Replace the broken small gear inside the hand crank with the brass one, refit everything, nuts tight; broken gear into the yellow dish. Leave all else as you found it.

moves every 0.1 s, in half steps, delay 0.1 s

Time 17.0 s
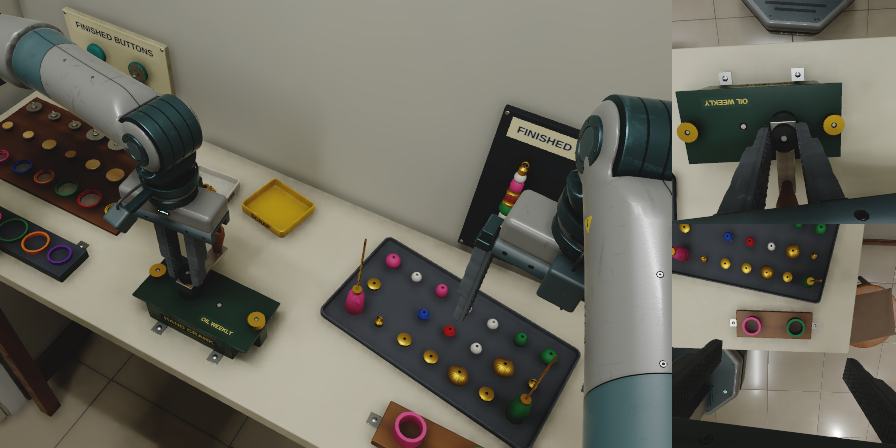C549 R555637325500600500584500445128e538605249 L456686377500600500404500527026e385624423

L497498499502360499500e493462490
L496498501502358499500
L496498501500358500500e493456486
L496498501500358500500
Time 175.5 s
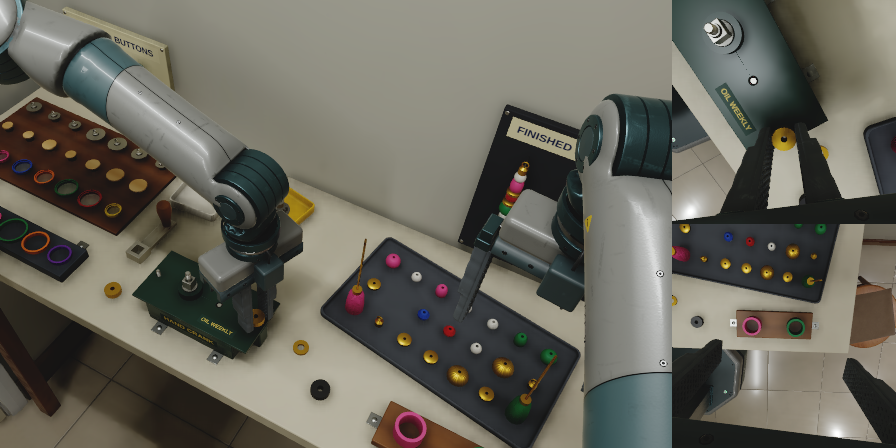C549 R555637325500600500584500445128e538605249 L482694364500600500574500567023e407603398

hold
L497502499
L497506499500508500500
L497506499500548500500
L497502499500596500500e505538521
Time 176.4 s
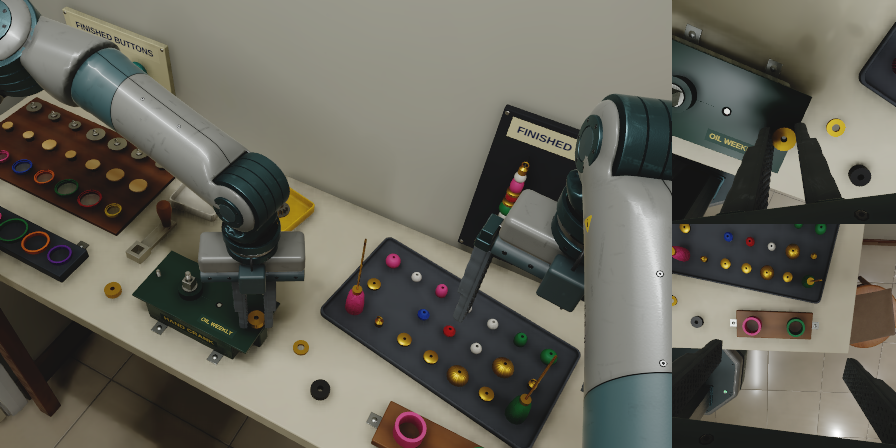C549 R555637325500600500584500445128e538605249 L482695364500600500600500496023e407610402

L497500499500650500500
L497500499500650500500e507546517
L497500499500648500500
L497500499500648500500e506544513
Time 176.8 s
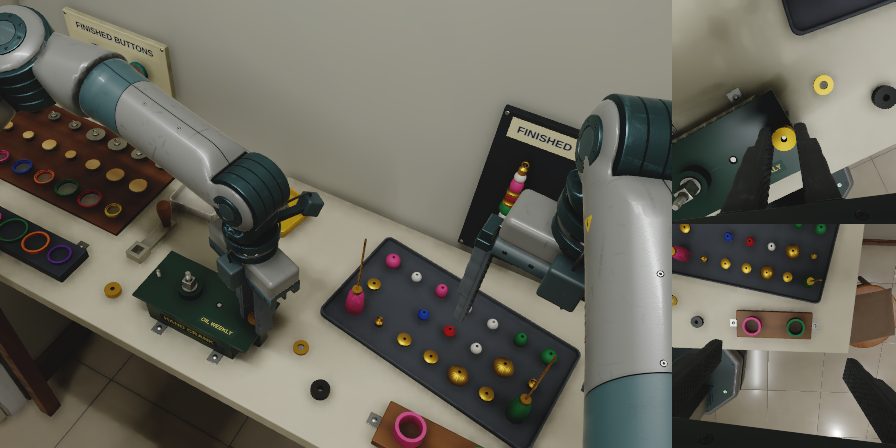C549 R555637325500600500584500445128e538605249 L482695364500600500559500419023e408617406

L497500499500646500500
L497500499500644500500e506536508
L497500499500642500500
L497500499499642498500
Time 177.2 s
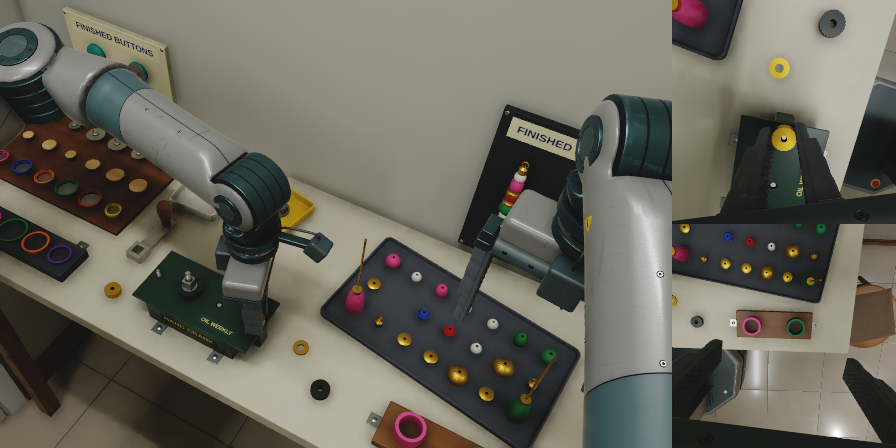C549 R555637325500600500584500445128e538605249 L482695364500600500487500401023e409624408

L497500499499642498500e504532507
L497500499499642498500
L497500499502642499500
L497500499502642499500e505528504
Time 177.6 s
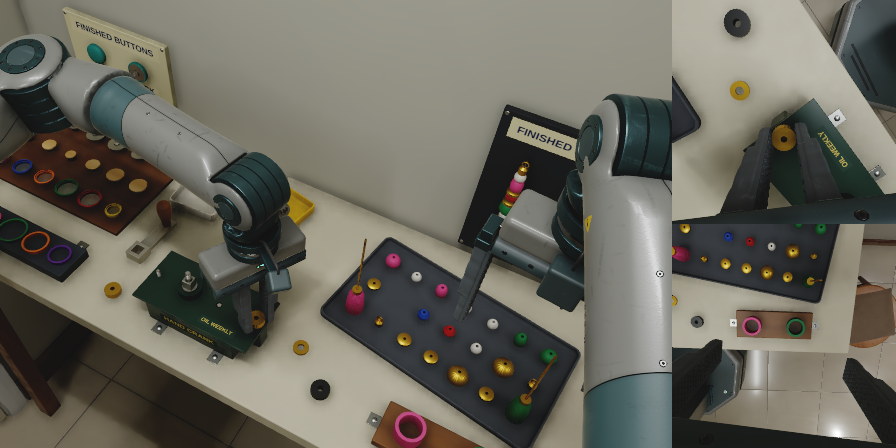C549 R555637325500600500584500445128e538605249 L482695364500600499412500453023e409629409

L497500499500642500500
L497500499499642498500
L497500499499642498500e504524502
L497500499499642498500
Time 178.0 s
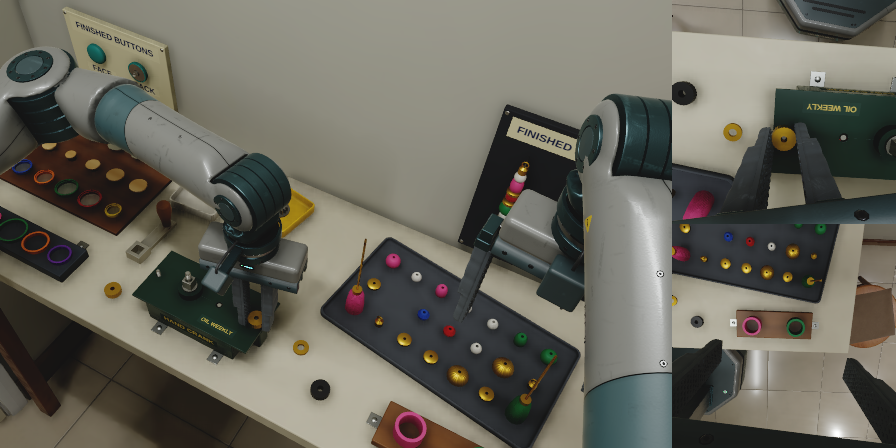C549 R555637325500600500584500445128e538605249 L482695364500600500406500535023e410634410

L497500499499640498500
L497500499499640498500
L497500499499640498500e504522502
L497500499499642498500
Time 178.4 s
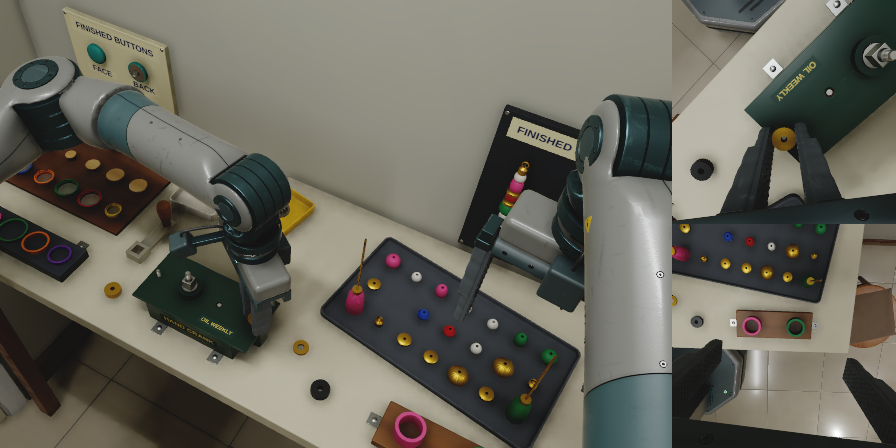C549 R555637325500600500584500445128e538605249 L482695364500600500464500593023e411637410

L497500499499628498500
L497500499499586498500
hold
hold
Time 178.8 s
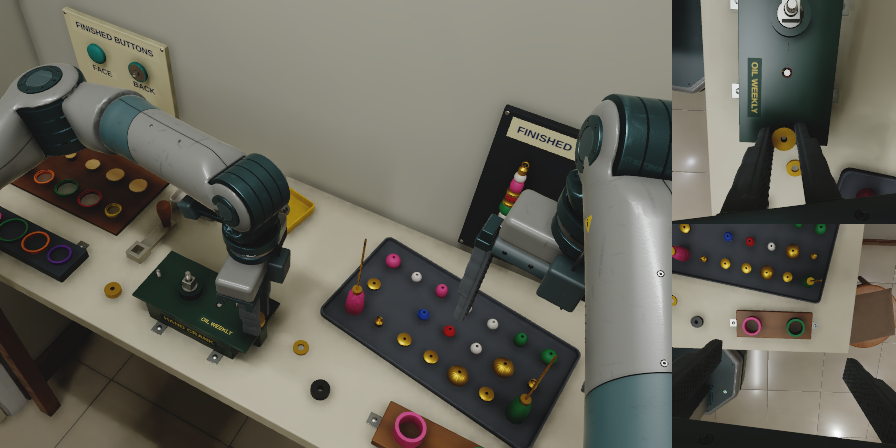C549 R555637325500600500584500445128e538605249 L482695364500600500530500595023e411640410

hold
hold
L497498499500454500510e499492498
L497498499500408500509
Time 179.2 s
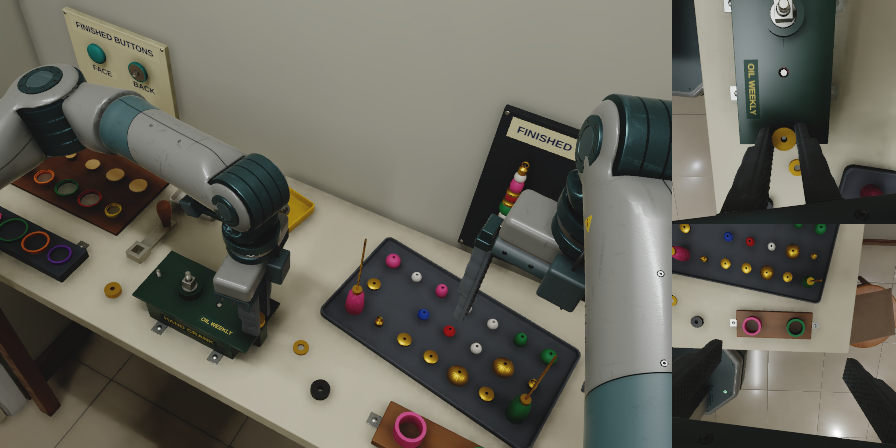C549 R555637325500600500584500445128e538605249 L482695364500600500531500595023e411640410

L497498499500372500500
L496496498499362498500e497484499
L496496498499362498500
L497498499500362500500
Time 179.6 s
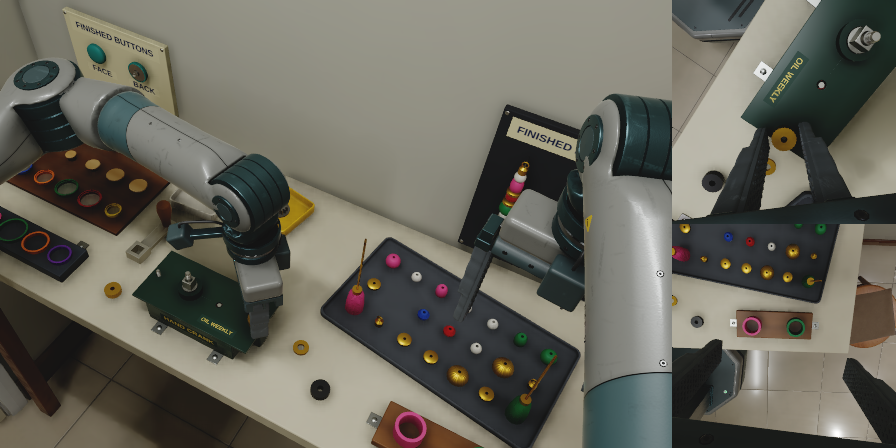C549 R555637325500600500584500445128e538605249 L482695364500600500470500596032e411638410

L497498499498362501500e499478496
L497498499498360501500
L497496499500358500500
L497498499500358500500
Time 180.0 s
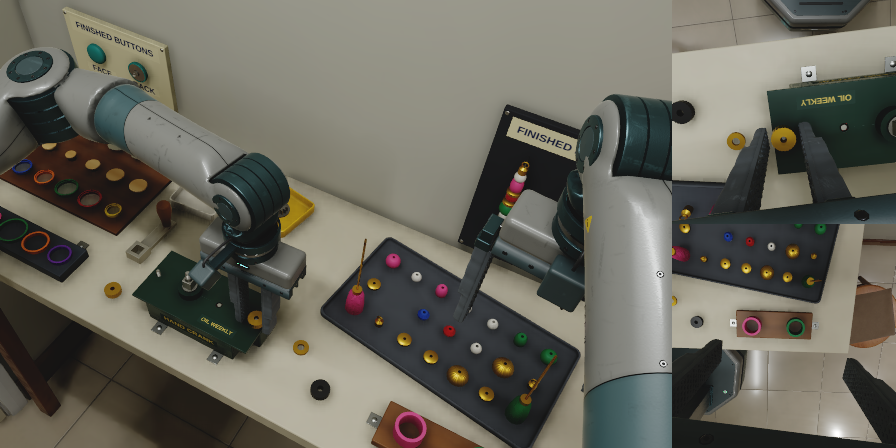C549 R555637325500600500584500445128e538605249 L482695364500600499406500533032e410634410

L497498499500356500500e499478496
L497500499500354500500
L497498499500354500500
L497498499500354500500e497470492
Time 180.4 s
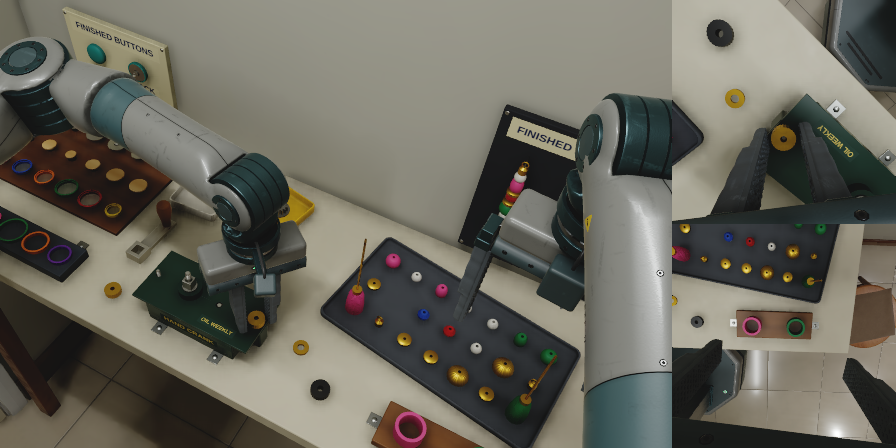C549 R555637325500600500584500445128e538605249 L482695365500600500414500449032e409630410

L497498499500354500500
L497496499500354500500
L497496499498354501500e499472491
L497498499498354501500
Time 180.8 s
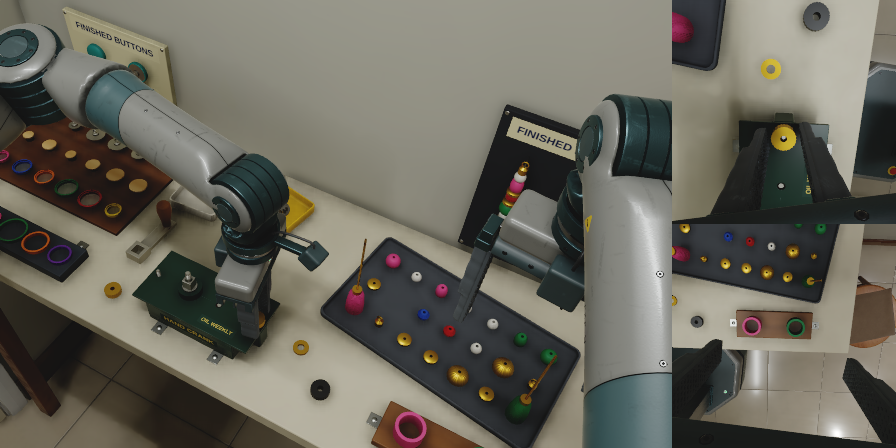C549 R555637325500600500584500445128e538605249 L482695364500600500483500401032e409625408

L497498499500354500500
L497498499500354500500e498466487
L497498499500354500500
L497498499500354500500e498460482
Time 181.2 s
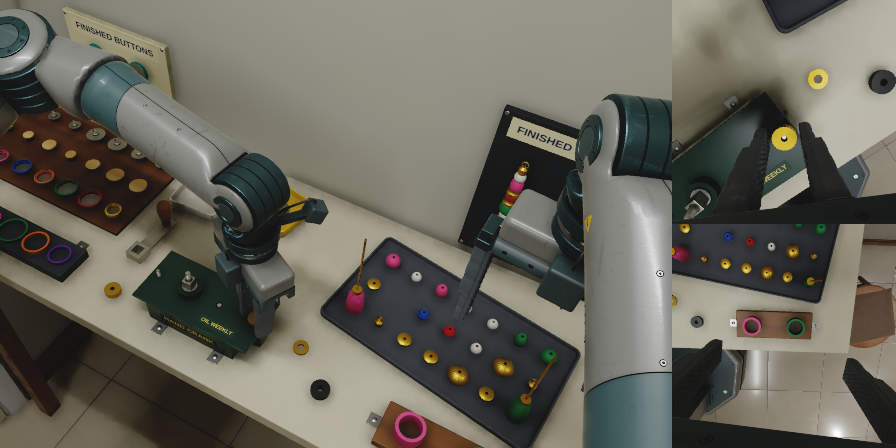C549 R555637325500600500584500445128e538605249 L482695365500600500565500424032e408619407

L496498498500354500500
L497496499500356500500e499456477
L497498499499386498500
L497498499499432498500
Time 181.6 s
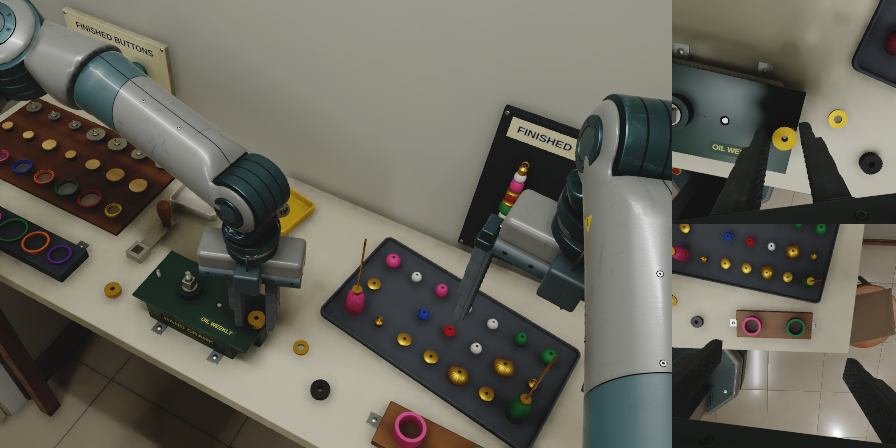C549 R555637325500600500584500445128e538605249 L482695364500600500600500500032e408612403

L497498499
L497498499500494500500
hold
L497498499500500500467
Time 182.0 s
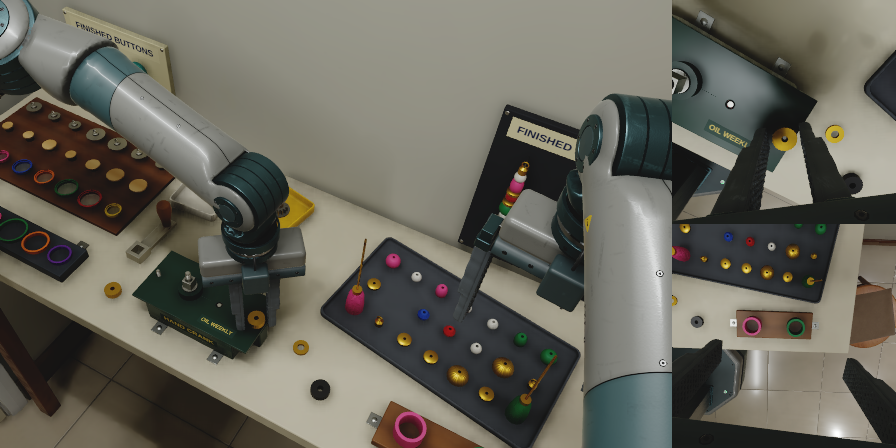C549 R555637325500600500584500445128e538605249 L482695364500600500598500520032e407609402

L497498499500532500500
L497498499500578500500
L497498499500620500500e505542518
L497498499500640500500
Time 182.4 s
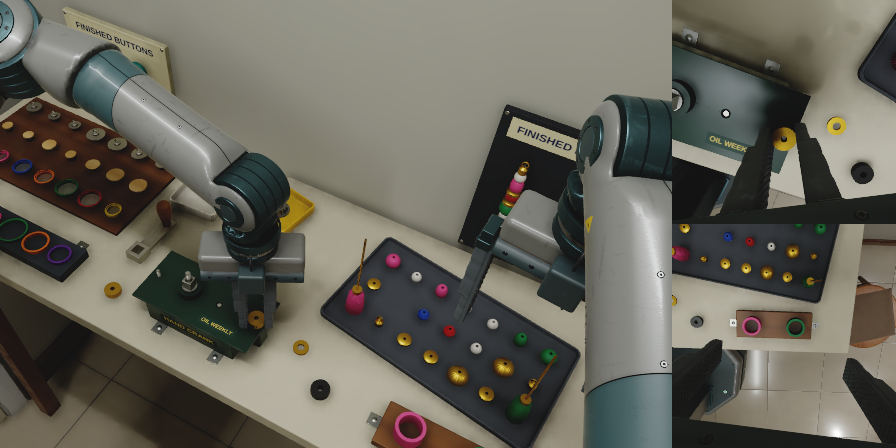C549 R555637325500600500584500445128e538605249 L482695364500600500600500503024e407611403

L497498499500646500500
L497498499500648500500e506544515
L497498499499646498500
L497498499499646498500
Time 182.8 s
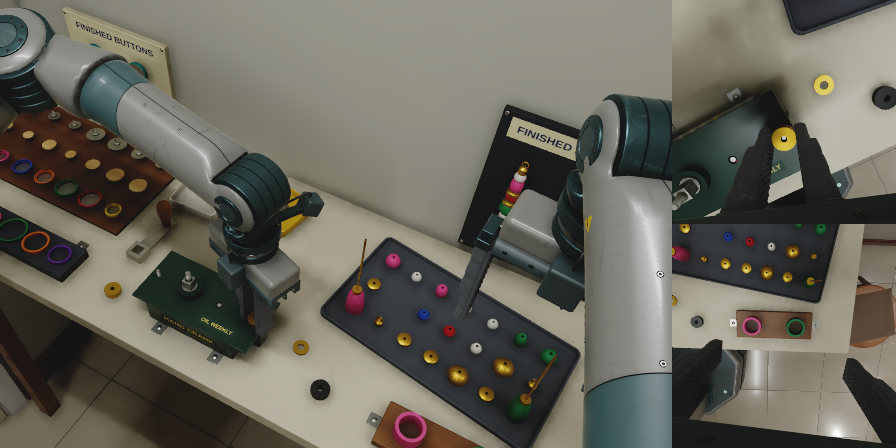C549 R555637325500600500584500445128e538605249 L482695364500600500560500420024e408618406

L497498499499646498500e507538510
L497498499499648498500
L497498499499648498500
L497498499499648498500e506536508
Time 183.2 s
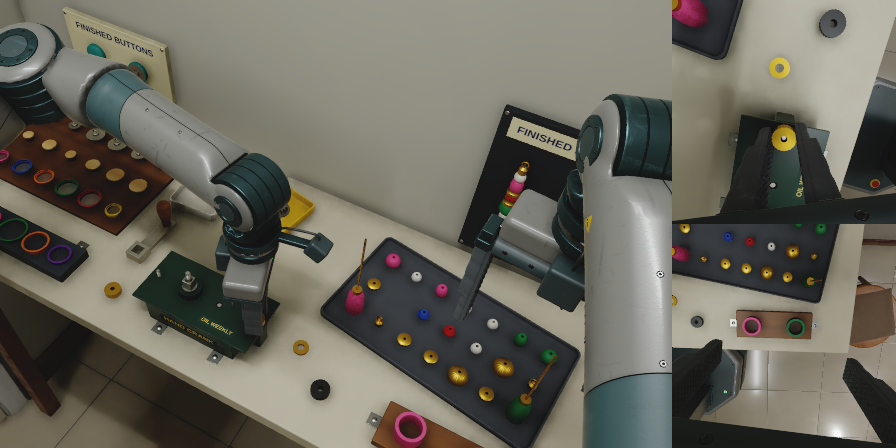C549 R555637325500600500584500445128e538605249 L482695364500600500477500403024e409624408

L497498499499646498500
L497498499499642498500
L497498499502640499500e505528504
L497498499502640499500
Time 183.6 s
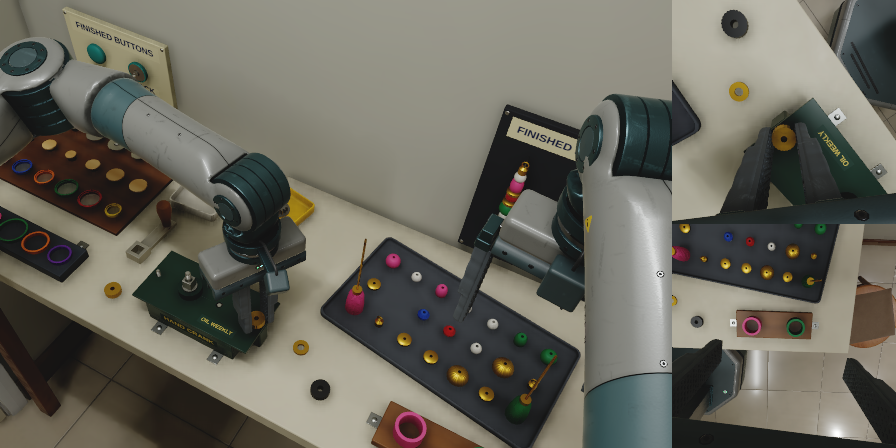C549 R555637325500600500584500445128e538605249 L482695364500600499411500455024e409630409

L497498499502640499500e506522501
L497498499499640498500
L497498499499640498500e504522502
L497498499499640498500
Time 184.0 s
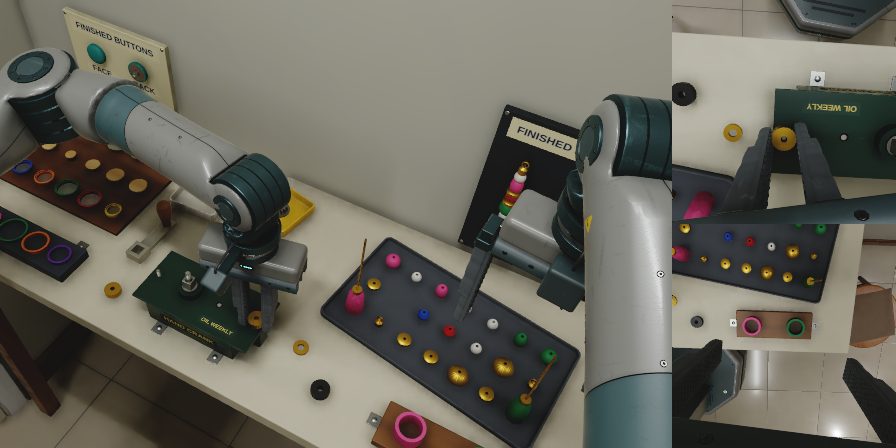C549 R555637325500600500584500445128e538605249 L482695364500600500407500536024e410634410

L497498499501640497500
L497498499501640497500e503516501
L497498499499640498500
L497498499499640498500
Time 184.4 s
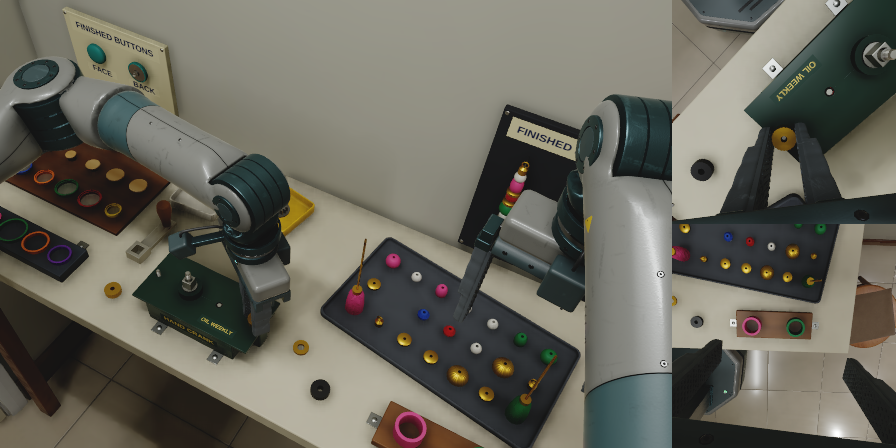C549 R555637325500600500584500445128e538605249 L482695364500600500464500593024e411638410

L497498499500634500500
L497498499500594500500
L497498499500550500500
hold
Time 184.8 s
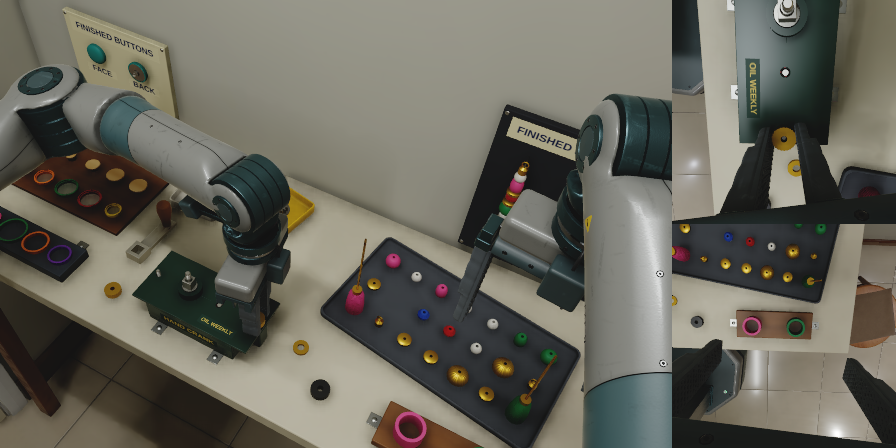C549 R555637325500600500584500445128e538605249 L482695364500600500533500594023e411640410

hold
hold
L497498499500452500510e493458497
L497498499500406500509
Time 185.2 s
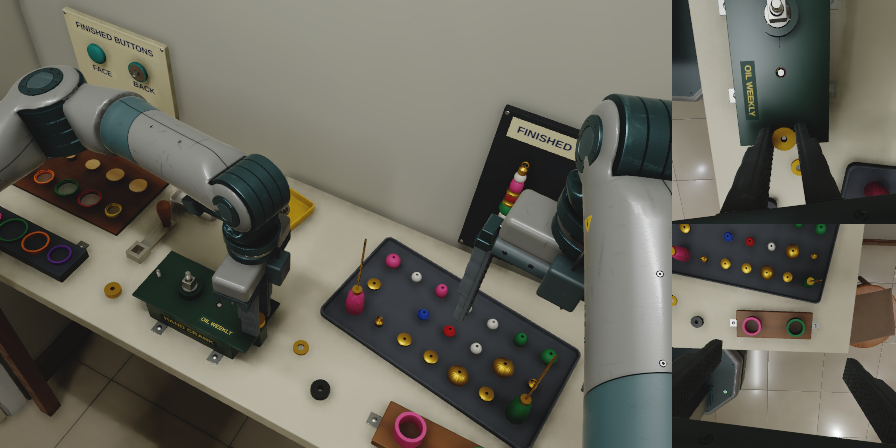C549 R555637325500600500584500445128e538605249 L482695364500600500535500593023e411641410

L497498499500370500500e492450496
L496498498499362498500
L497498499500360500500
L497498499500360500500e498480497
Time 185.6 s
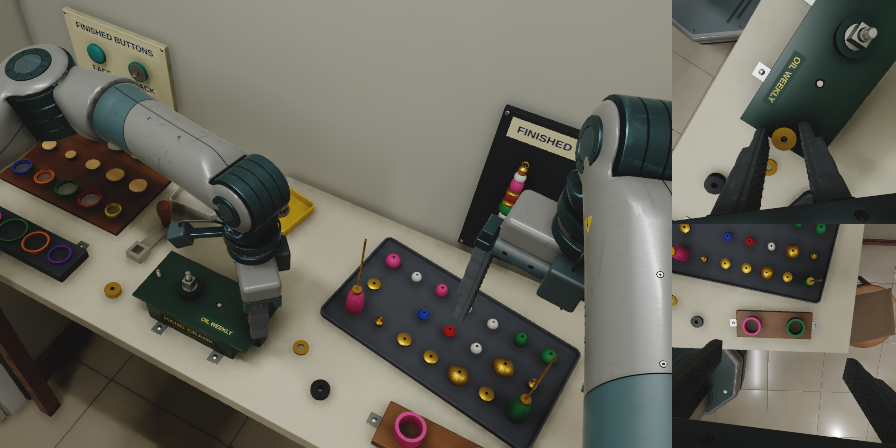C549 R555637325500600500584500445128e538605249 L482695364500600500464500593032e410633410

L497498499500362500500
L497496499500368500500
L496498498500368500500
L497498499500366500500
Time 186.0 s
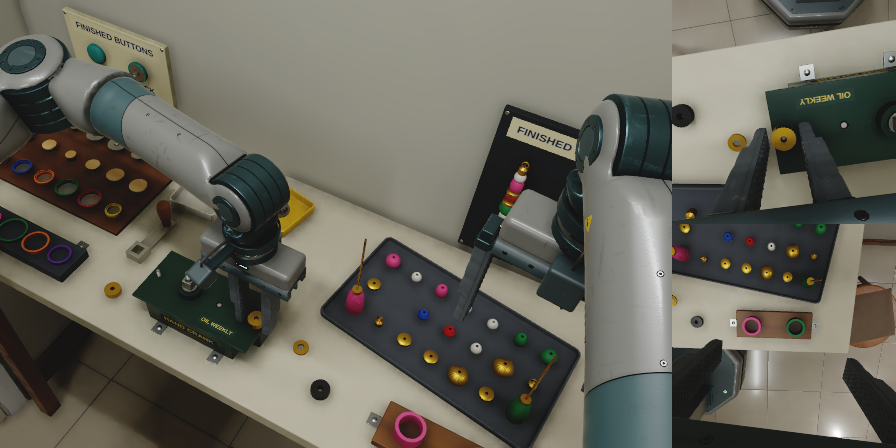C549 R555637325500600500584500445128e538605249 L482695364500600500411500546032e409629409

L497498499500362500500
L497498499500358500500
L497498499500356500500e497474492
L497498499500354500500
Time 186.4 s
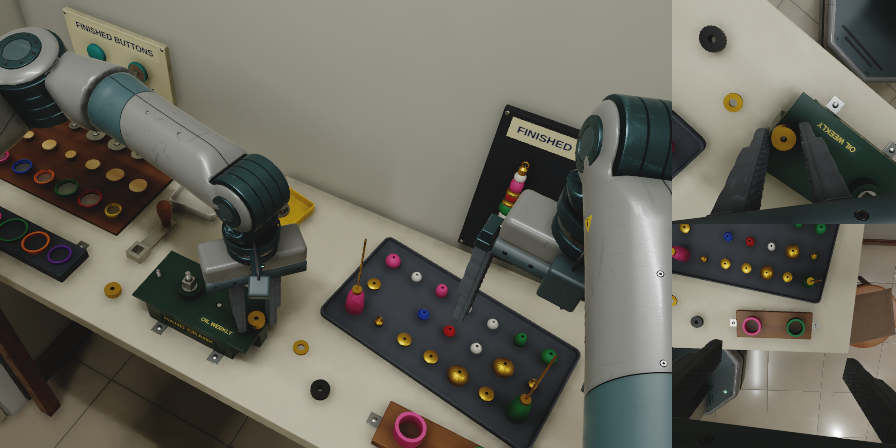C549 R555637325500600500584500445128e538605249 L482695364500600500410500457032e409626409

L497496499500352500500e497464488
L497496499500352500500
L497498499500352500500e497460485
L497498499500354500500
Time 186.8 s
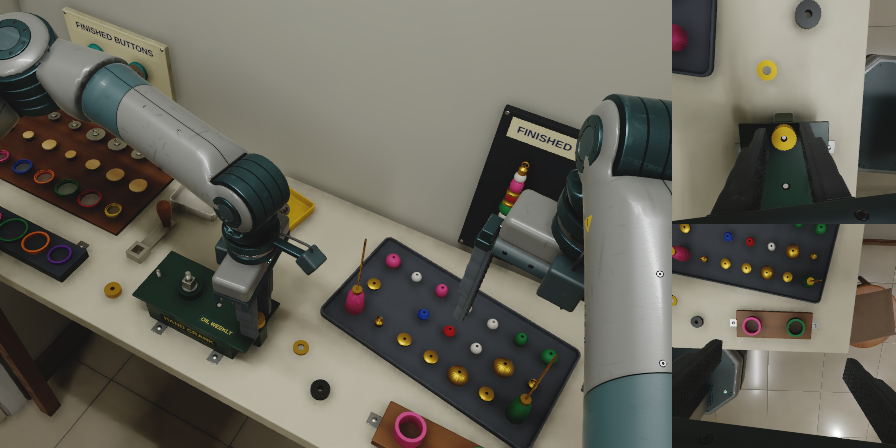C549 R555637325500600500584500445128e538605249 L482695364500600500476500403032e408620407

L497498499500354500500
L497498499499354498500e499462481
L497498499499352498500
L497498499499352498500e499454474
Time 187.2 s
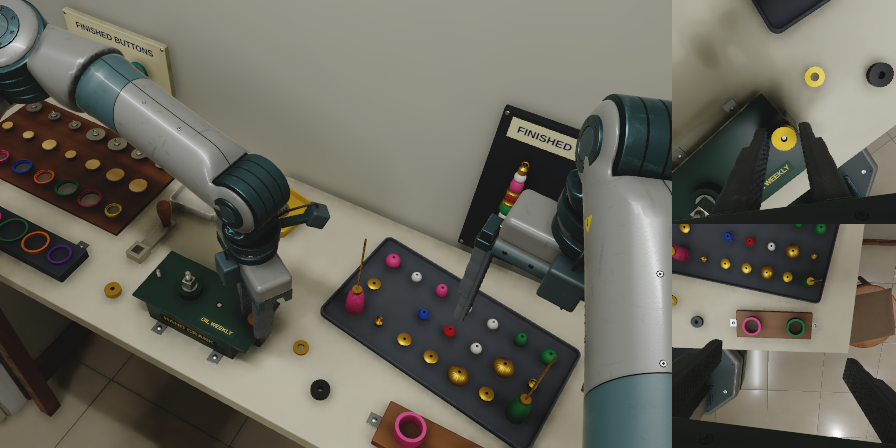C549 R555637325500600500584500445128e538605249 L482695364500600500550500413032e408613404

L496498498498352501500
L497496499498354501500
L497496499500372500500e503462472
L497498499500416500500
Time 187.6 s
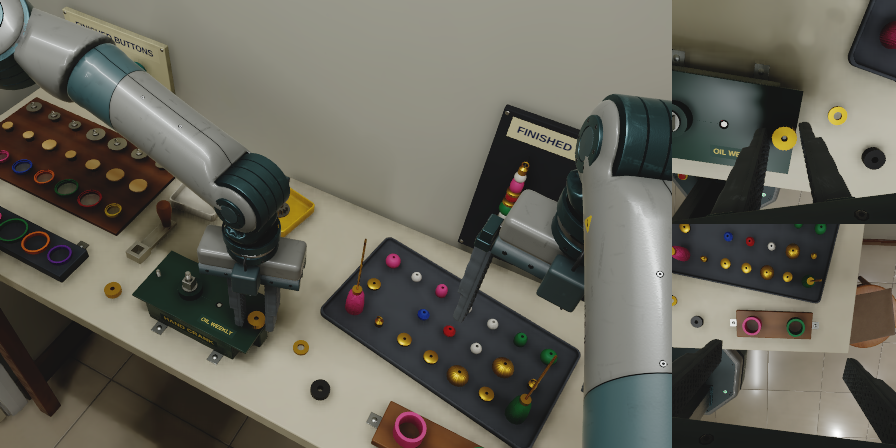C549 R555637325500600500584500445128e538605249 L482695364500600500600500494032e407605400

hold
hold
hold
hold
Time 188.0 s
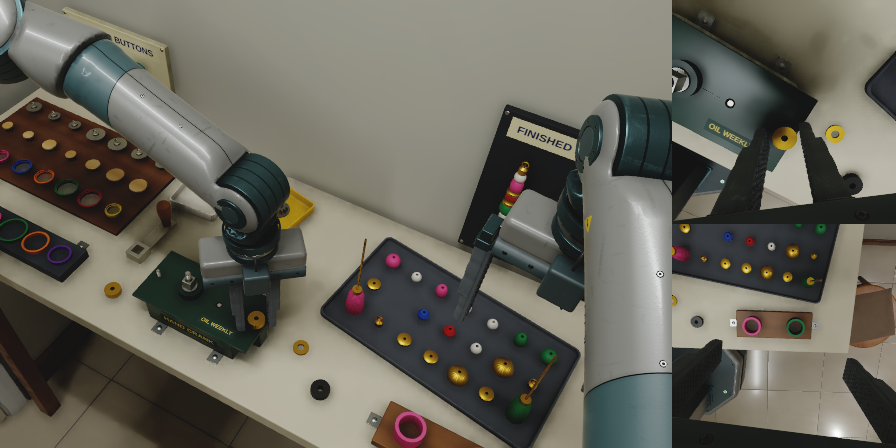C549 R555637325500600500584500445128e538605249 L482695364500600500598500521032e407602397

L497498499500548500467
L497498499500598500500e503536522
L497498499499634498500
L497498499499644498500e505550528
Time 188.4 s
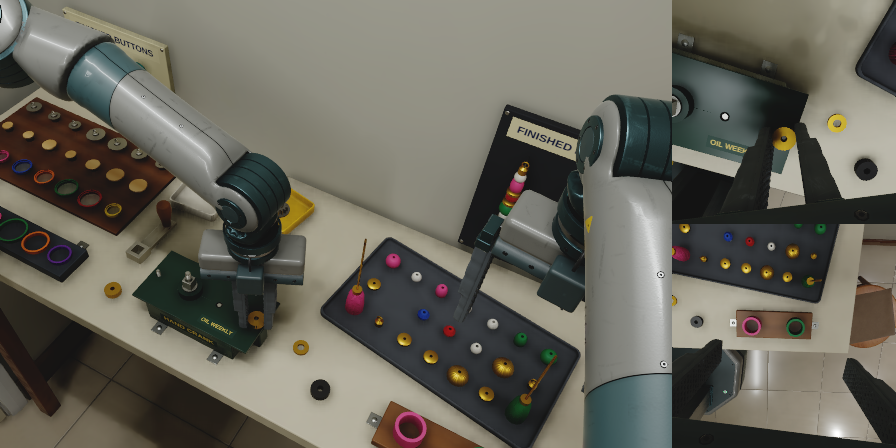C549 R555637325500600500584500445128e538605249 L482695364500600500599500487023e407604399

L497498499499646498500
L497498499502646499500e506548523
L497498499499646498500
L497498499499644498500e505544518
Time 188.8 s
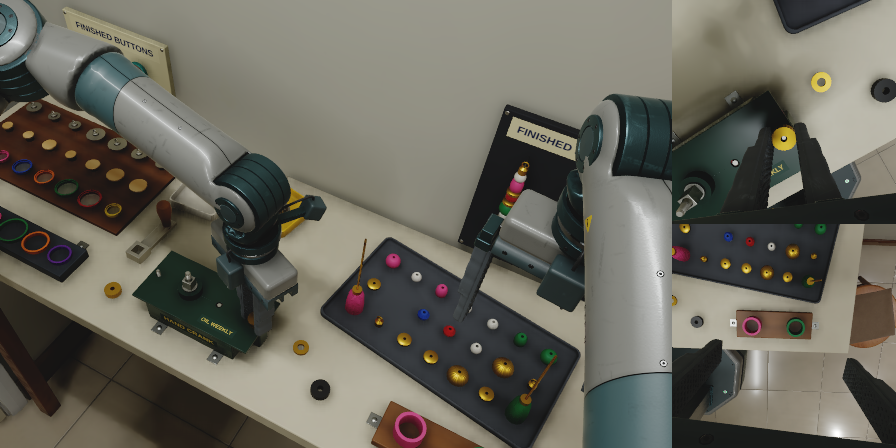C549 R555637325500600500584500445128e538605249 L482695364500600500554500416023e408612404

L497498499499646498500
L497498499499646498500
L497498499499646498500e506542513
L497498499499644498500
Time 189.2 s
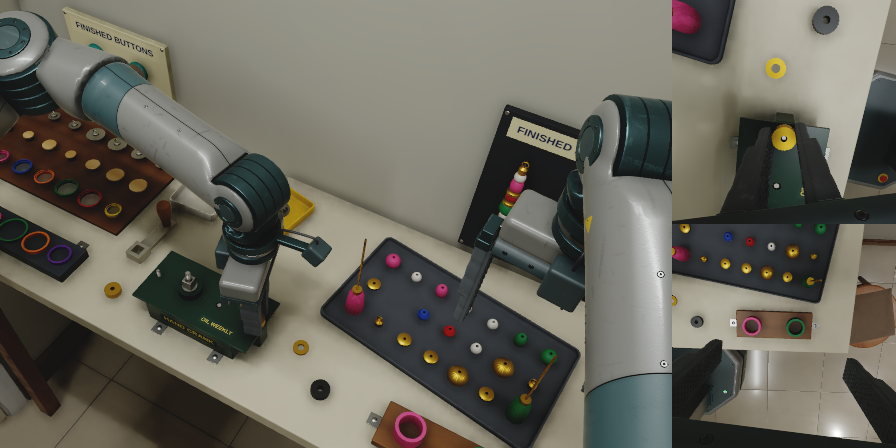C549 R555637325500600500584500445128e538605249 L482695364500600500470500404023e408620407

L497498499499644498500e506534508
L497498499500646500500
L497498499500646500500
L497498499500646500500e506534506
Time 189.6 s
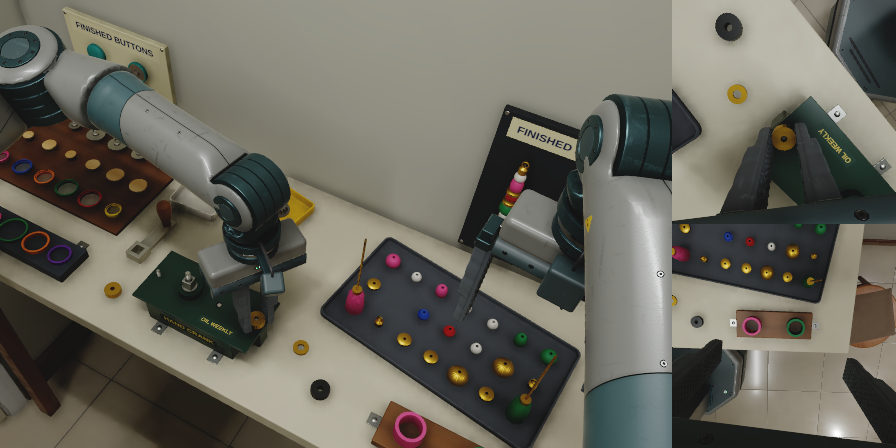C549 R555637325500600500584500445128e538605249 L482695365500600500408500461023e409626409

L496498498499646498500
L496498498499646498500e505528504
L496498498499646498500
L496498498499646498500e504524502
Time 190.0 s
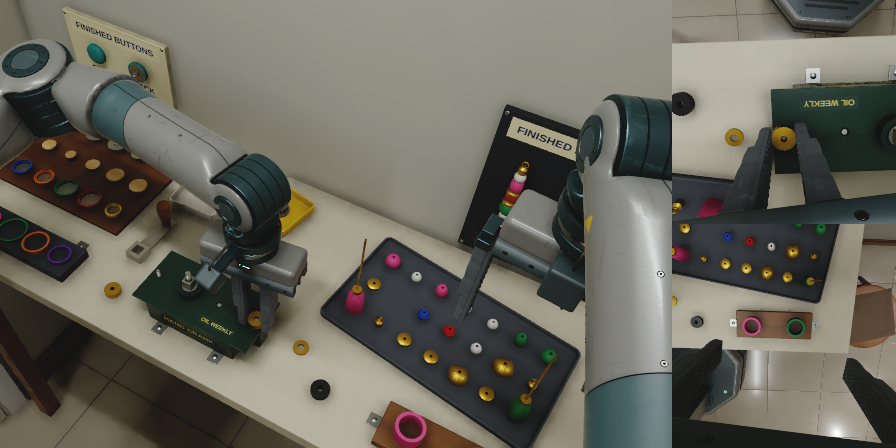C549 R555637325500600500584500445128e538605249 L482695365500600500411500545023e410631410

L496498498499644498500
L496498498499642498500
L496498498499640498500e504522502
L496498498499638498500
